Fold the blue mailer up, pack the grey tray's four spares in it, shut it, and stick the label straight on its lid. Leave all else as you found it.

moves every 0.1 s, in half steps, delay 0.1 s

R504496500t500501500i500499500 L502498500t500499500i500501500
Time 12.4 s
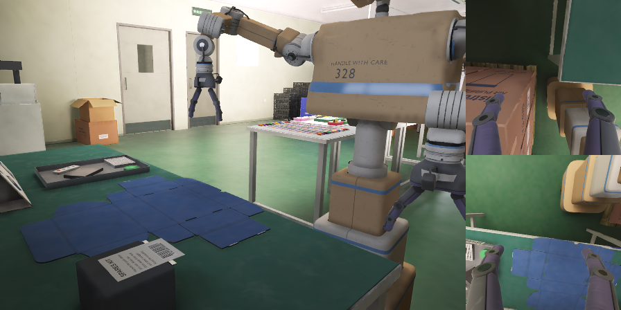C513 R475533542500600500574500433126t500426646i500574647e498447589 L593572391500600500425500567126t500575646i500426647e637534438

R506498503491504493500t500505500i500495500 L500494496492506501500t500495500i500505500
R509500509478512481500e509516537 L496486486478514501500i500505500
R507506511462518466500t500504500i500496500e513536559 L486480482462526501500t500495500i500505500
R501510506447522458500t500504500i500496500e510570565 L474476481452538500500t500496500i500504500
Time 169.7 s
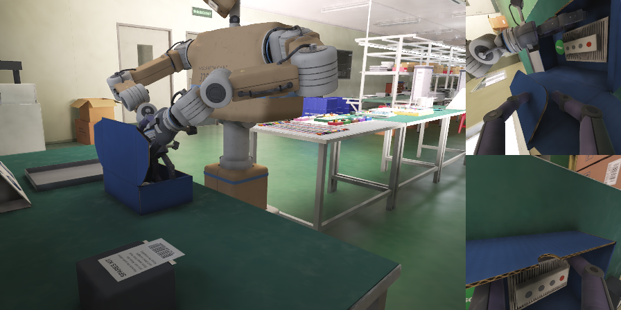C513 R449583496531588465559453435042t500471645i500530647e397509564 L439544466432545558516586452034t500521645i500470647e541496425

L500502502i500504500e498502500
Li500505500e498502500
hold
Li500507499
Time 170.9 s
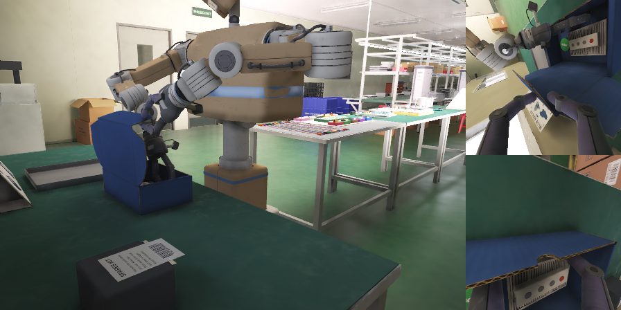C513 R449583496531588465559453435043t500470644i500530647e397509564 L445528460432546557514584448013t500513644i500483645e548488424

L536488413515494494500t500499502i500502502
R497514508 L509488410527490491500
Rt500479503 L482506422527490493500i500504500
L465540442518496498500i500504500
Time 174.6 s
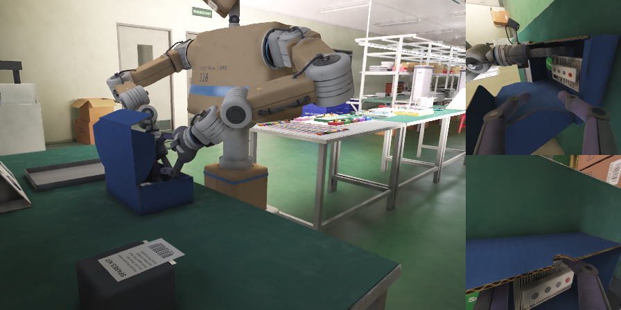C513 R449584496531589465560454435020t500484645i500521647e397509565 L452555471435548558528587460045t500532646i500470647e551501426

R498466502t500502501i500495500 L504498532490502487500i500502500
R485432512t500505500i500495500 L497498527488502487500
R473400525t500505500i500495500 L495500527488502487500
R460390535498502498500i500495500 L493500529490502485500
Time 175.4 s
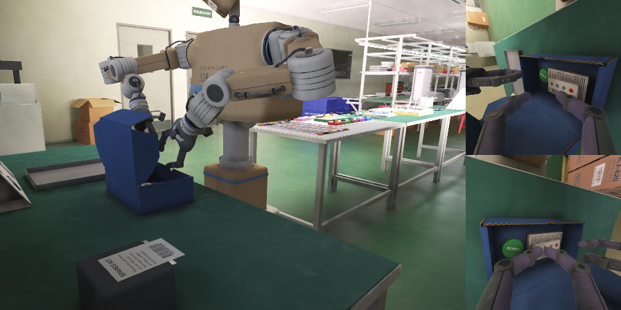C513 R434558506534584458556446438000t500493645i500507644e386495578 L452556481446567551543574448040t500529646i500472647e541498426

R378486573459502481500t500497501i500503502 L493500529488502485500
R376488571460502483500 L493500527490500487500
R375488567460502483500 L493500525490500487500
R379490551464502482500 L495500523488502485500
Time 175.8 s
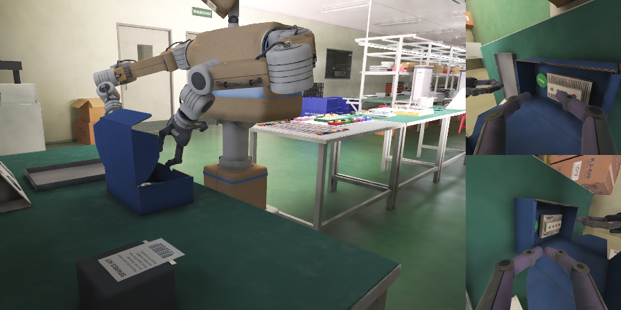C513 R409555520543565437547424454001t500491645i500509646e383496615 L450557487453576546550565443040t500529646i500472647e530495427

R381494529468502482500 L495500523488502485500
R388498487476500483500 L493502523488500485500
R403500447484498482500 L495506523488500487500
R430500424490496485500 L494506519488502487500
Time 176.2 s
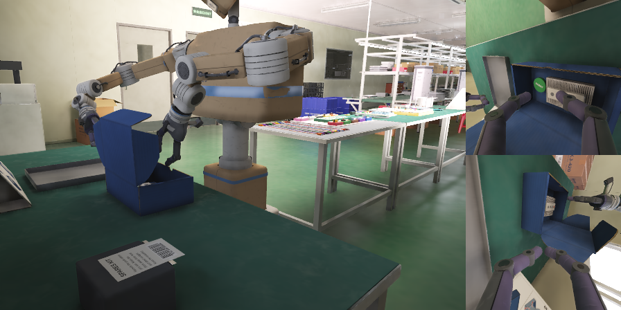C513 R385554522550544425536411471002t500490646i500509646e385498620 L448558492462584540555555437040t500529646i500472647e518492430

R460500420493496489500 L494512521490502487500
R515500424495498495500 L486532534493500491500
R559502435 L479558547e450528538
R555500459 L478576549e459546541
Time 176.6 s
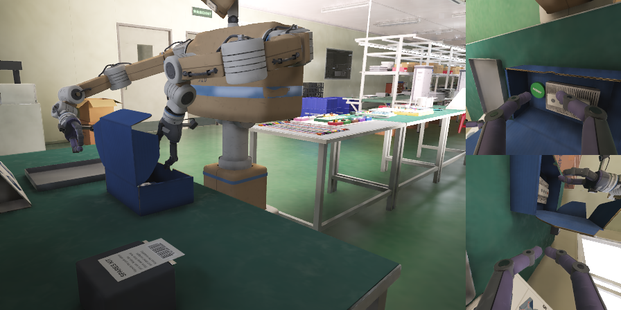C513 R380555506555536425530407477003t500490646i500509646e383500596 L446564497469588535559547434040t500529646i500472647e507491435

L480578537
L488566522
R504498500 L495550509
L500540502
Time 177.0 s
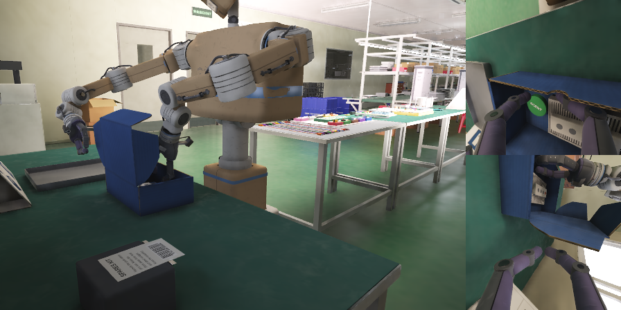C513 R384555503554537425530408477003t500490646i500509646e384503596 L442579504469589535559546434040t500529646i500472647e501501443

L502534500
L504522500
L504512500
Lt500507502
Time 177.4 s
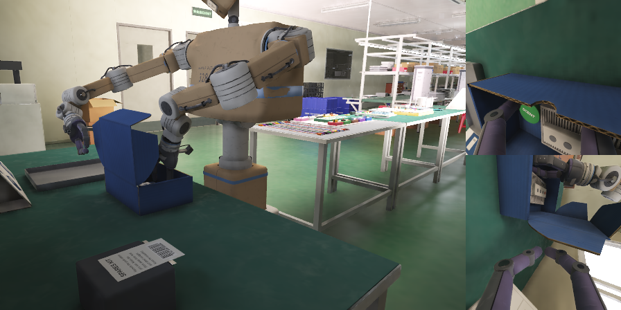C513 R385555503554537425530408477003t500490646i500509646e384503596 L441584504469589534559546434034t500523644i500472647e501505444

Lt500509503
Lt500511503
Lt500513504
R504496500 Lt500514504
Lt500515504
Lt500516504
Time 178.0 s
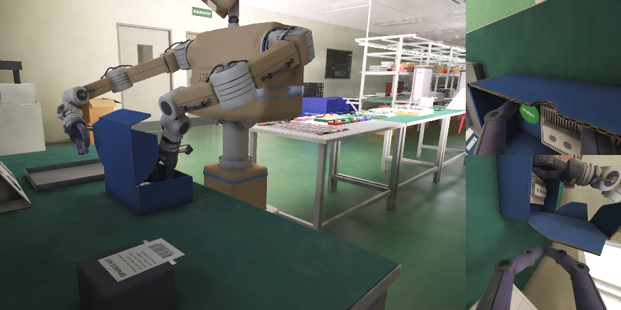C513 R385555503554537425530408477003t500490646i500509646e384503596 L441584504469589534559546434035t500523645i500472647e501505444

R504498500 Lt500517504
Lt500518503
Lt500518503
R516496512502502500500 Lt500519503
R534496534502506500500 Lt500519503
R554496546502508502500 Lt500520503
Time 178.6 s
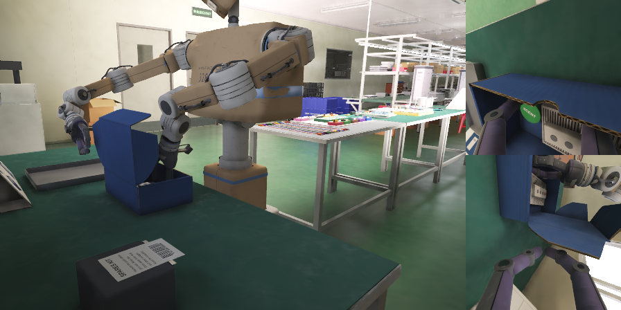C513 R386555504554537424530408476003t500490646i500509646e384503598 L441583504469589534559546434037t500525645i500472647e501505444

R568496542503506506500e510504583 Lt500521503
R575496523505502507500 Lt500521503
R579496503507500505500i500501501 Lt500521503
R576498479508498503500
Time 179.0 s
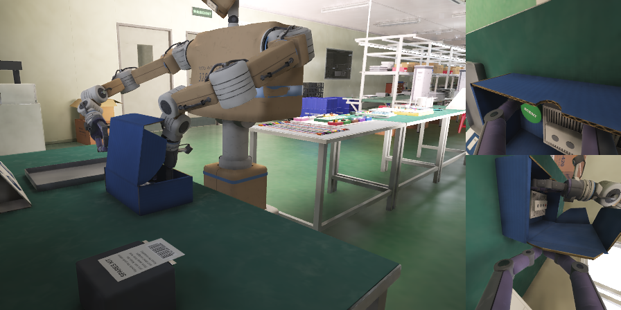C513 R399555511549542423532410472000t500490646i500506645e386505614 L441583504469589534559546434038t500527645i500472647e501504444

R570500459510496503500i500506503
R554500443509498505500i500507503
R536502431505502509500i500508503
R515502426501506512500i500509503
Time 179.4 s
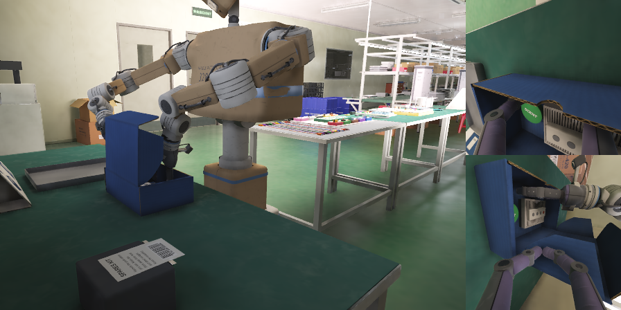C513 R410556503548548426535413466000t500490646i500506645e386507610 L441583504469589534559546434039t500528645i500472647e501504444

R493502424500506514500i500508503
R483500442497506512500
R490500471
R497498492i500498499 Lt500519503
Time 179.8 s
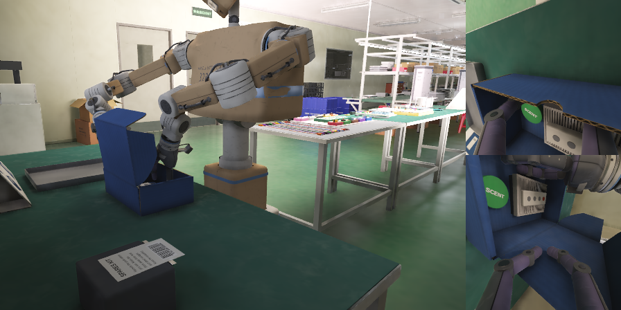C513 R409557490541551424541416465007t500490645i500514648e386508598 L441583504469589534559546434039t500528645i500472647e501504444

Rt500499501i500496499
Ri500496498
R508496519502498496500
R521494554503494490500
R534492583500492486500t500499501
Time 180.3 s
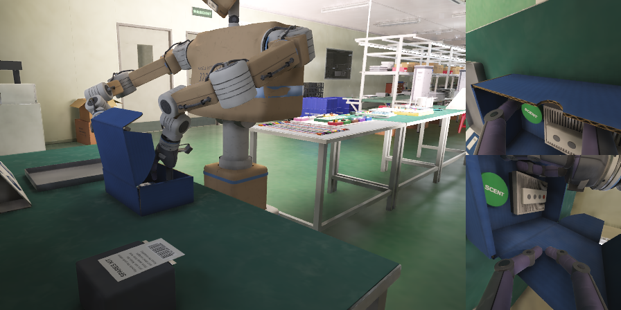C513 R409557491541551424540415465004t500490646i500511647e386509599 L441583504469589534559546434039t500528645i500472647e501504444

R543492589498494486500 Lt500518503
R534492579503494490500t500500499
R512496563511492495500t500500499
R474502548522488495500 L506506499
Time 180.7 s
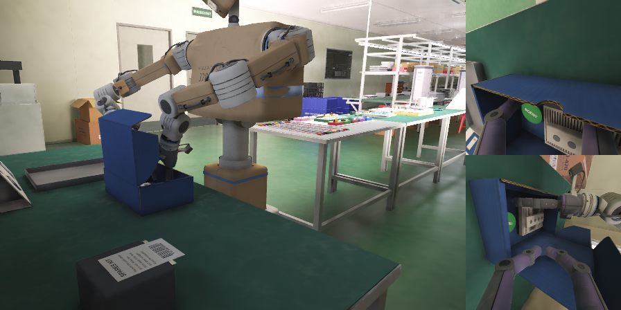C513 R416555508549548427534412466004t500489647i500510646e387508614 L441583504469589534559546434039t500528645i500472647e501504444

R434508534532486496500 L502492500
R413514511530488496500 L505464493506496499500t500517503
R415522482518494500500 L513432478514486498500t500513502
R426532457506500503500 L522406467520480500500t500497500
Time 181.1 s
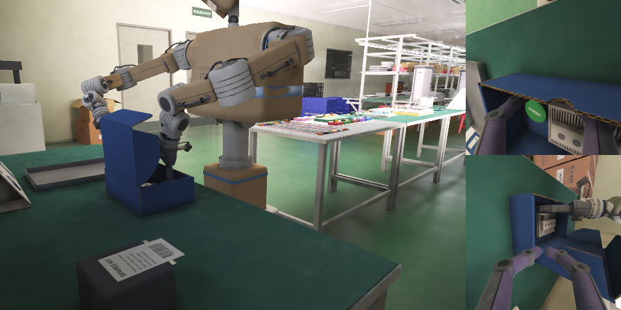C513 R405558515555558440535418454004t500489646i500510646e384501609 L441580503469589535560546435052t500541648i500472647e501503443

R435540441499502506500 L526396465524478499500t500487499e552454449
R445544432497502508500 L524398467530472494500t500487498
R470540431 L519410472537468486500t500491498
R504530433498502504500 L517422478542464481500
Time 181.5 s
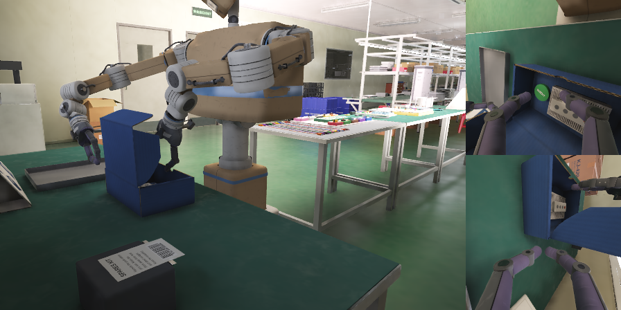C513 R390566504554559441537420453004t500489646i500510646e384501588 L445561497464583543570554454045t500533647i500472647e512495433

R536524433500502502500 L516426482547460476500
R559520436 L516430486549458476500
R567516438502500500500 L516432486549458476500
R557510451 L516432486549458474500
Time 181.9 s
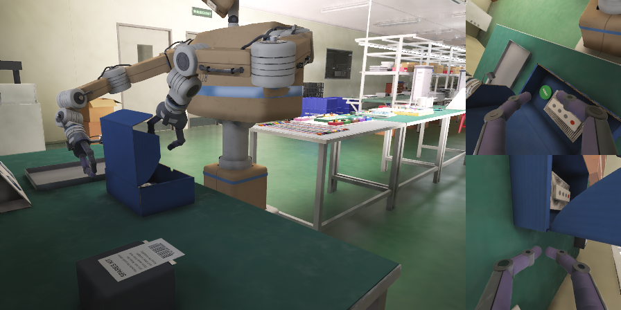C513 R395572491553560441537420453004t500489646i500510646e390504574 L448545493462572557586551493041t500529646i500472647e523493428

R531504476 L516432484549456474500
L514432486549458476500
L515432488551456476500e564506492
L508440485549458476500e552504496
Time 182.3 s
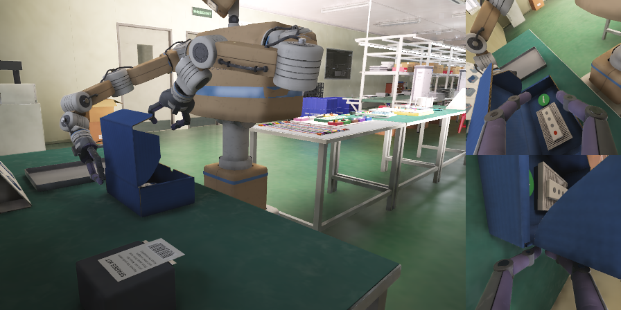C513 R402574484554560441537420452004t500489646i500510646e393506569 L451532489454558567589530535041t500529646i500472647e535494425

L498448480546462478500e542508499
L476462471534472484500e512506501
L453474459519486494500
L434484452508496501500
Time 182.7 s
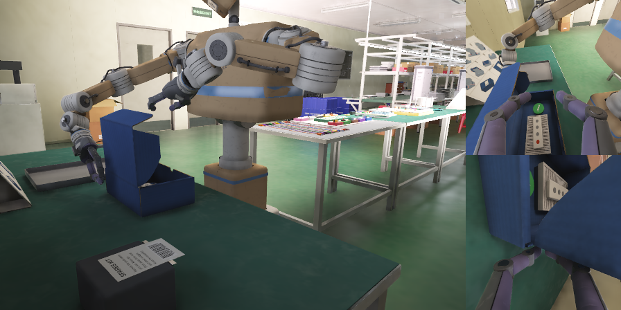C513 R402574484554560441537420452004t500489646i500510646e393506569 L450521485444545569578502562041t500529646i500472647e544495425

L425494447504500503500
L421500445502500504500
L419502443502500504500
L436500457
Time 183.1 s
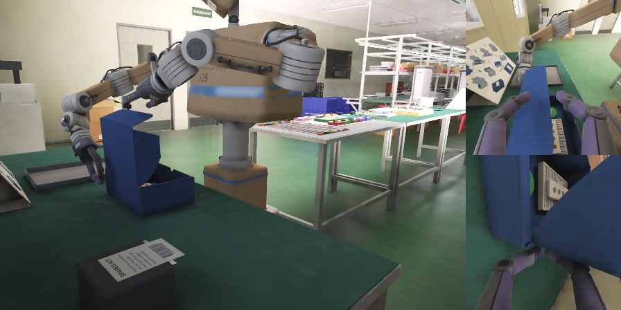C513 R402574484554560441537420452004t500489646i500510646e393506569 L434519473443540571578499563041t500529646i500472647e532494426

L469498480
L494498497
hold
hold
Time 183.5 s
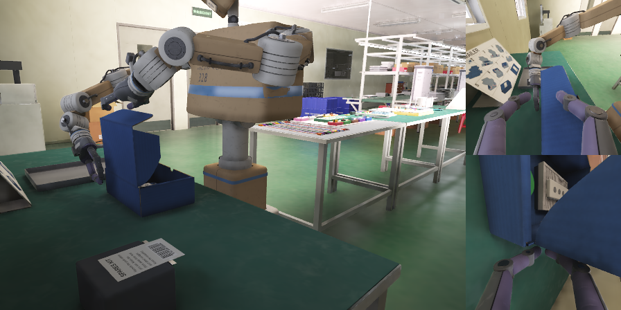C513 R402574484554560441537420453004t500489646i500510646e393506569 L426520468442539571578500563041t500529646i500472647e524491428

hold
hold
R502496504
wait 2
R511496505502498498500 L514518502500496502500
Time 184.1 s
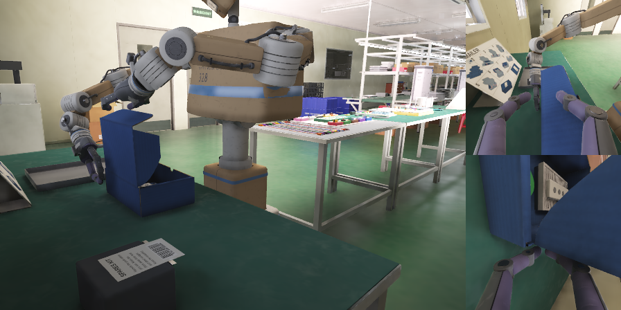C513 R402574484554560441537420453004t500489646i500510646e393506569 L426520468442540571577500563041t500529646i500472647e524491428

R521496506503498496500 L528538501
R527496505503496496500 L540544511500496502500
R525496507503496496500 L541538523e538522495
R517496506 L540534533e536520498
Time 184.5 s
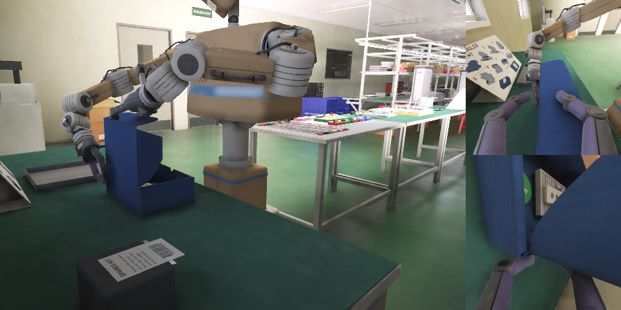C513 R405574485556560443536420452004t500489646i500510646e393506569 L431527469440539570576500565041t500529646i500472647e530496427

L541534535
L541536535495500505500
L538538534491500511500
L538540532488502514500
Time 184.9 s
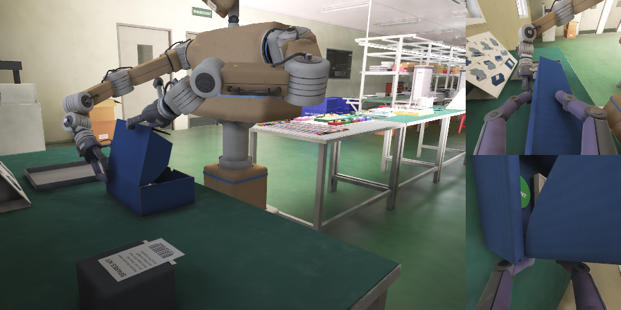C513 R406574485557560444536420451004t500489646i500510646e393506569 L439534475438539568575504566040t500528646i500472647e538501427

L536544530486502516500
L532548528484500518500
L527552523484500518500
L520556518482500520500
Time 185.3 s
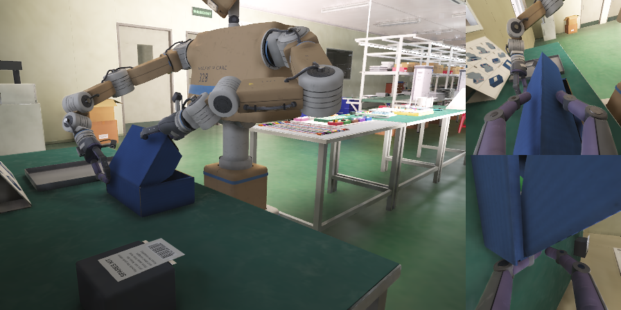C513 R407574485557560444536420451004t500489646i500510646e393506569 L446543481434538565574518564040t500529646i500472647e547506428

L516558516483500522500
L514552512482500520500
L509544509482500518500
Rt500504499i500495498 L509540507480498521500
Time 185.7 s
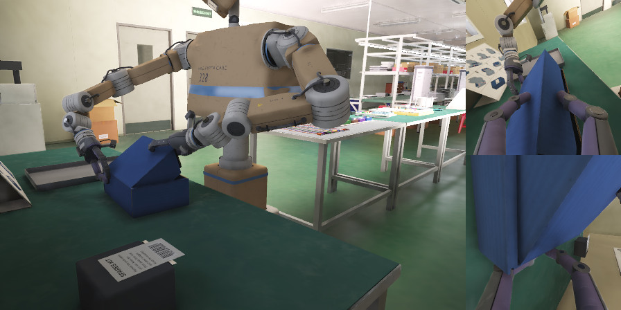C513 R406574485557560444536420451004t500489646i500510646e393506569 L449554484430536561571536561042t500530646i500472647e552512431

Rt500507497i500490496 L509536509481498522500
Rt500507497i500490496 L514534514484498518500t500498500i500500499
L516528516491500511500
Rt500504499i500497499 L512516513t500498500
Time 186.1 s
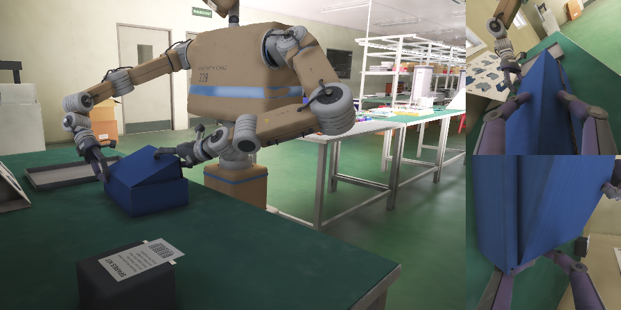C513 R406574485557560444536420451000t500491645i500504644e393506569 L452561486425533557565552556044t500530646i500470647e556517434

Rt500503499i500499500 L505506505498500502500
Rt500498501i500505502 L500500502t500496499i500508499
Ri500505502 Lt500492498i500514497
L500498504500500498500t500490497i500518496
